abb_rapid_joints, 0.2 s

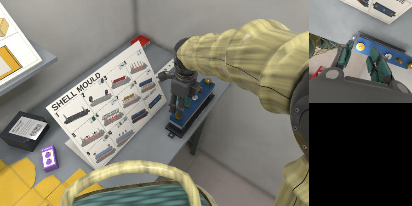R joints 168 -7 22 114 3 -53 133, 582 4 159, -1 0 -100, 93 -36 -1, 48. Torso joints 405. Camera 83 -4 778, 62 13 -78, 20 -98 0
MoveAbsJ [168.4,-6.8,22.0,113.7,2.6,-53.3,132.6], vmax, fine, tool0;
g_MoveTo 47.9;
Set_torso [404.9];

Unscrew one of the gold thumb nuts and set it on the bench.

MoveAbsJ [167.9,-6.1,22.4,113.9,1.5,-52.9,133.6], vmax, fine, tool0;
